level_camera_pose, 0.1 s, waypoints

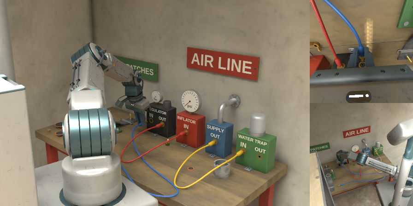R -59 594 1538, 18 96 20, -73 0 68, 13. Camera 660, 0 31 95, 100 0 0
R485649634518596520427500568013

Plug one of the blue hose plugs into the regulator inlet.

R490649638518596521425499566000
